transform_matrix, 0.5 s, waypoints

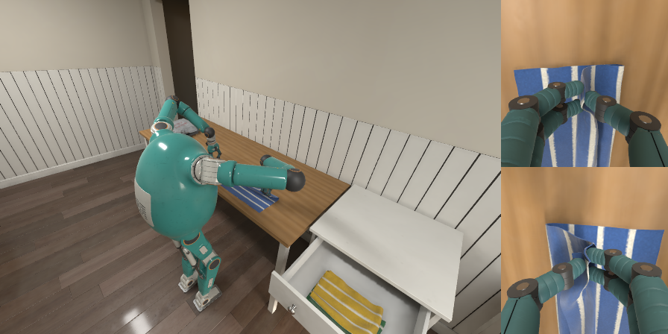R 403 -240 885, 19 -1 -98, -98 -7 -19, 0, tips 0 -7 143, 12 9 145, -12 9 145. L 395 269 886, 19 0 -98, 98 -5 19, 0, tips 0 8 143, 12 -9 145, -12 -7 145. Base. Camera -398 -843 1666, 62 59 -52, 71 -70 5
right matrix: 0.071 -0.980 0.187 0.403 -0.997 -0.074 -0.010 -0.240 0.024 -0.186 -0.982 0.885; gripper: 0.000; thumb: 0.000 -0.007 0.143; index: 0.012 0.009 0.145; middle: -0.012 0.009 0.145
left matrix: 0.048 0.980 0.192 0.395 0.999 -0.048 -0.005 0.269 0.004 0.192 -0.981 0.886; gripper: 0.000; thumb: 0.000 0.008 0.143; index: 0.012 -0.009 0.145; middle: -0.012 -0.007 0.145
base: 0.000 0.000 0.000

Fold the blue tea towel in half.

right matrix: 0.109 -0.972 0.207 0.379 -0.994 -0.113 -0.007 -0.240 0.030 -0.205 -0.978 0.840; thumb: 0.000 -0.001 0.140; index: 0.012 0.004 0.143; middle: -0.012 0.004 0.143
left matrix: 0.087 0.974 0.209 0.371 0.996 -0.088 -0.004 0.268 0.014 0.209 -0.978 0.841; thumb: 0.000 0.000 0.140; index: 0.012 -0.002 0.143; middle: -0.012 0.000 0.142
